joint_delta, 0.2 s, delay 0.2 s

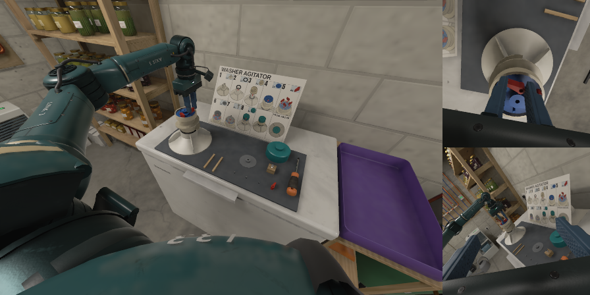R joints 132 98 -120 128 -25 32 -39, 401 -224 1223, 50 86 -7, 80 -49 -35, 110. L joints 94 55 -87 71 -90 97 -74, 536 410 1042, 0 0 -100, -100 0 0, 25. Torso joints 424. Camera 102 39 1356, 63 34 -70, 47 -88 0

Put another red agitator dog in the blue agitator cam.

L489504498505498489501491
